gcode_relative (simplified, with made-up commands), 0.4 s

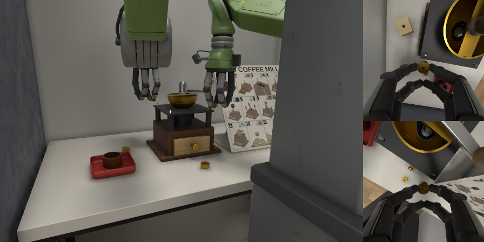R 341 -80 165, 0 1 -100, 57 -82 -1, 18, tips 18 -17 146, 18 17 146, -18 7 142, -18 -5 143. L 514 87 170, 0 0 -100, -99 -15 0, 18, tips 18 17 146, 18 -18 146, -18 -7 142, -18 6 143. Base. Camera -238 289 287, 89 -39 -25, -40 -92 0

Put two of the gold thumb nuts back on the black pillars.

T1 G91 G1 X20.5 Y-13.5 Z2.3 A0.3 B0.1 C7.4 S3.1
T2 G91 G1 X-2.0 Y-4.9 Z-1.0 A0.0 B0.0 C0.0 S3.0
T2 M100 (thumb) 0.0 -1.1 0.5
T2 M100 (index) 0.0 0.8 -0.3
T2 M100 (middle) 0.0 0.4 0.1
T2 M100 (ring) 0.0 -0.3 0.5
